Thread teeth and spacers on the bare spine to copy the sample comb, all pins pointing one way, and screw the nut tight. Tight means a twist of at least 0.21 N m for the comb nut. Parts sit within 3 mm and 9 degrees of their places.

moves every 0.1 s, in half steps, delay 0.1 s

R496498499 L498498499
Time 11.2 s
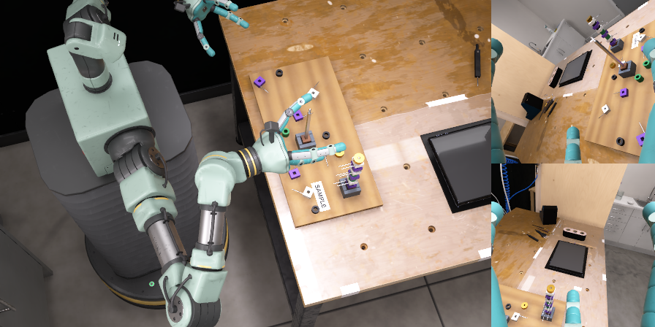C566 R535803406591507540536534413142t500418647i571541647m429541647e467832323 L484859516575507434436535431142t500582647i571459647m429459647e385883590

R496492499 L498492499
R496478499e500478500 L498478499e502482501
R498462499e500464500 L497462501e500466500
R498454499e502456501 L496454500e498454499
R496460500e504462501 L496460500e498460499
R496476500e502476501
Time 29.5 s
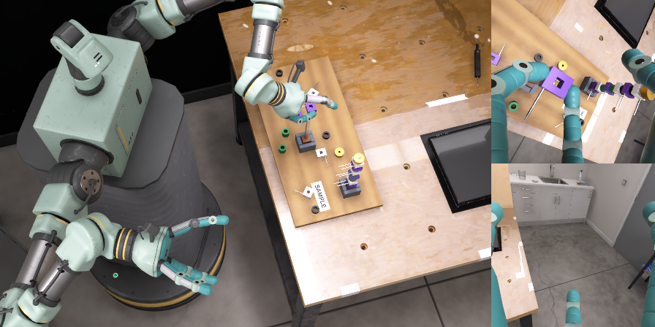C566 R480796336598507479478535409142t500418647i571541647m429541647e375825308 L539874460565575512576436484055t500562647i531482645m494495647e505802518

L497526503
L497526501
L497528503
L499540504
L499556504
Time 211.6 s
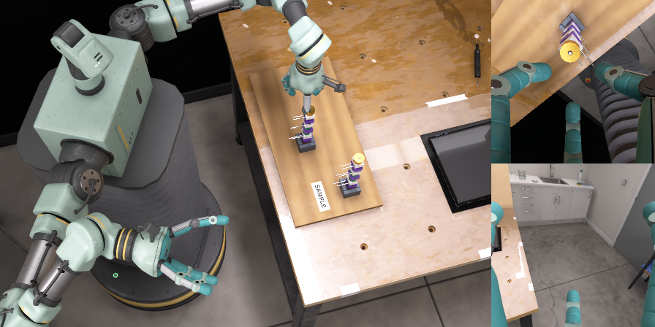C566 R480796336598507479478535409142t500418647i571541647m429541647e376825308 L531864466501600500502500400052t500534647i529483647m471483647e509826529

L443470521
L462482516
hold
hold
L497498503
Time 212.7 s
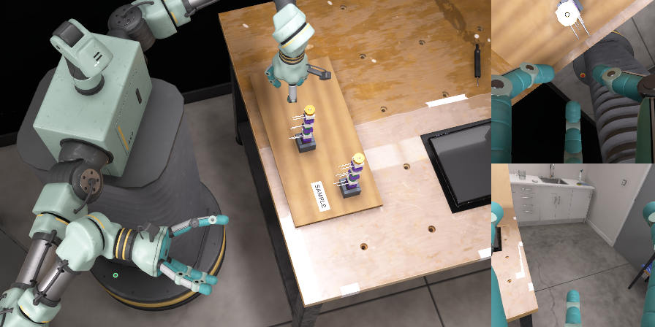C566 R479796336598507479478534409142t500418647i571541647m429541647e376825308 L523859468500600500513500401040t500529645i524486645m476486645e506819534

L558560481498398499500t500502502i503498502m497498502
L562562483499394497500t500498500i496502500m504502500
L554556486499404497500t500504502i506497503m494497503
L544548491501420498500
L527542495501448498500t500503501
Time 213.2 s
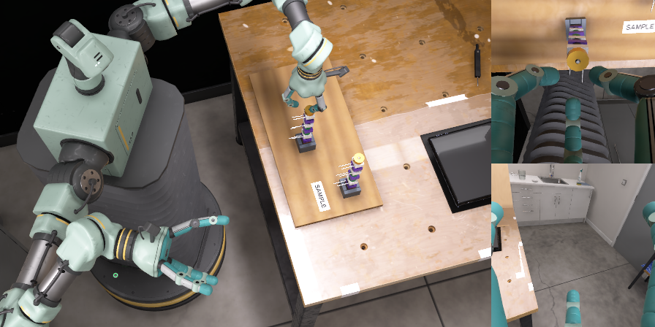C566 R480796336598507479478534409142t500418647i571541647m429541647e376825308 L534871464500600500571500429037t500528646i523487646m477487646e508823530

L515540501
L504536501
L499530504
L499520504498500499500
L499512504
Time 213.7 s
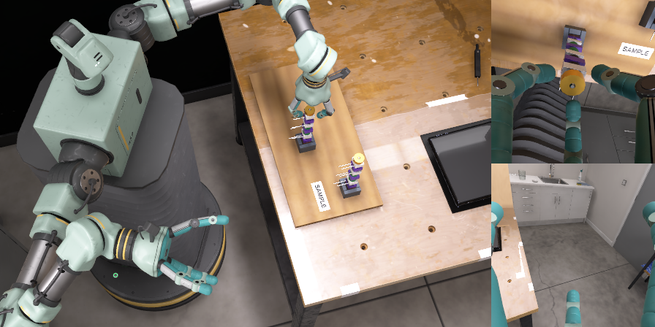C566 R480796336598507479478535409142t500418647i571541647m429541647e376825308 L537878464500600501582500442044t500530646i526485647m474485647e509827528

L499506502
hold
hold
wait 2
L497496503t500492500i492504500m508504500
Lt500488500i489506500m511506500
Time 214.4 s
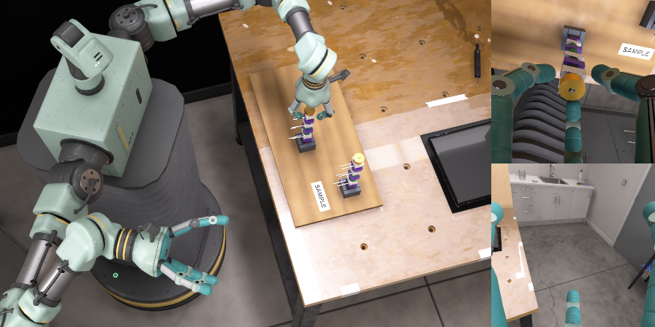C566 R480796336598507479478535409142t500418647i571541647m429541647e376825308 L537880464500600500582500442044t500530646i526485647m474485647e509828528

Lt500488500i489506500m511506500
Lt500496499i494503498m506503498
Lt500490495i485508492m514508492
Lt500483491i478513486m522513486
hold
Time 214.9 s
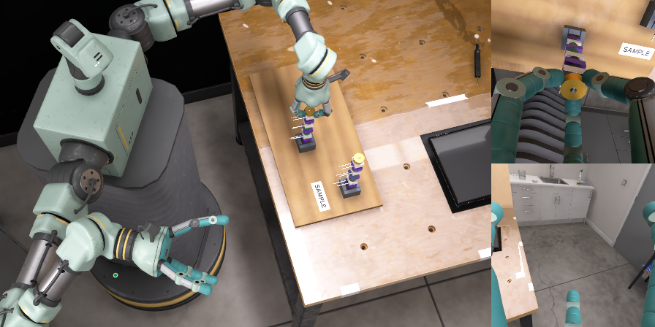C566 R480796336598507479478534409142t500418647i571541647m429541647e376825308 L537880464500600500582500442022t500519646i516491646m483491646e509828528

Lt500481490i476513484m524514484
Li476513484m525514484
Lt500481490
L497494503i475513484m526515483
Lt500480489i475513483m526515482
Li474513483
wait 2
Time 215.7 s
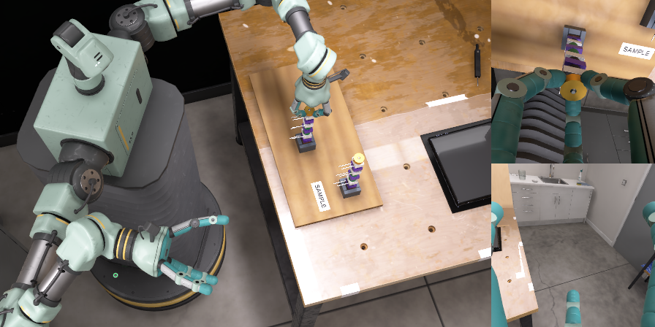C566 R480796336598507479478534409142t500418647i571541647m429541647e376825308 L537880464500600500582500442020t500518645i515492646m484491646e509828529

L499494504500522500500m527516482
L499494504500546500500
L499496504500562500500
L497496501500564500500
L497496501500546500500i477516483m529513481
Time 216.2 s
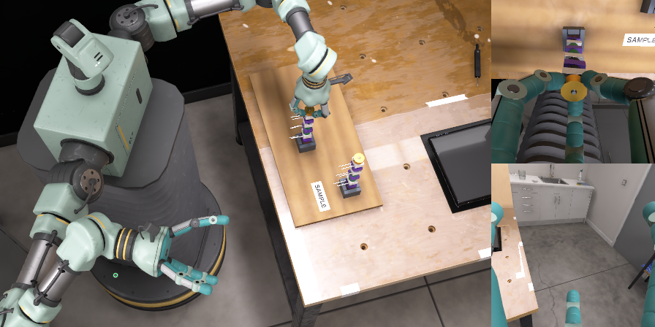C566 R480796336598507479478534409142t500418647i571541647m429541647e376825308 L537879464500600500567500426020t500518645i512490645m481493646e509830528

Li480517485m531511482
Lt500481490i482518486m532509482
hold
Li483520485m531508482
Lt499484492i483519486m526505485
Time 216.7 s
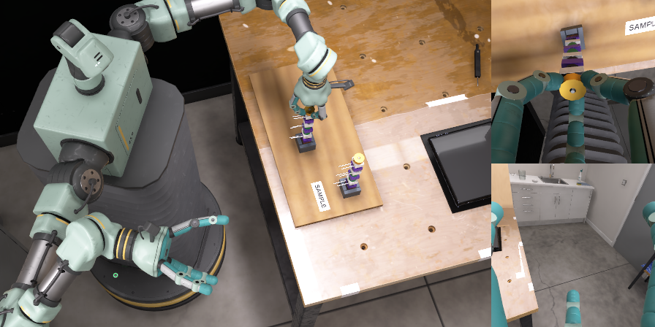C566 R480796336598507479478535409142t500418647i571541647m429541647e376825308 L537879464500600500555500416020t500518645i514488646m483495646e510831528

Lt499488494i487516490m520502490
L499496504500502500500t499485493i483518487m523503488
L499496504500516500500t499483491i479520484m525505485
L497496503500532500500t499482490i477521482m526507484
L497496503498532499500
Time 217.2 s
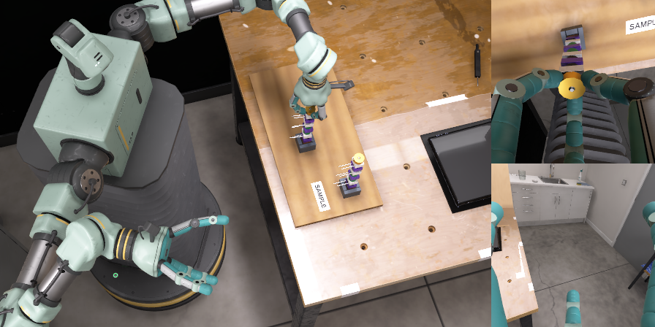C566 R480796336598507479478535409142t500418647i571541647m429541647e376825308 L537879464500600501552500415020t500518645i516489646m485493646e510831528

L497496501498524499500m526506484
Lt499481490i476522481m527506484
Lt499481490
Lm528506483
Li477522481
